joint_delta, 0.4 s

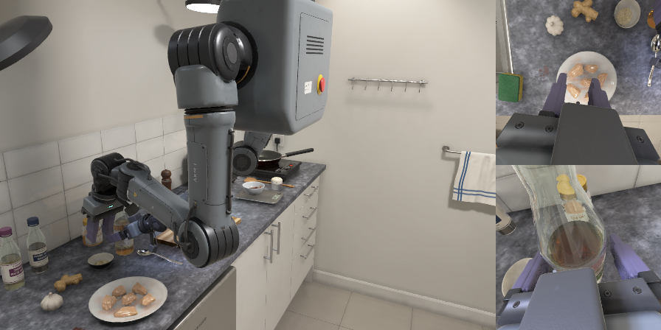R joints 19 -7 -22 35 19 6 13, 629 -113 75, 90 2 -44, 2 -100 0, 94. L joints -7 5 -19 114 18 -86 -7, 436 160 236, 34 -5 -94, -15 -99 0, 36. Torso joints 771. Base. Camera -330 852 708, 41 -87 -28, -90 -43 1

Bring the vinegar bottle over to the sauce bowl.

R501499500497500502500460 L500500500500500500500516 B500500500
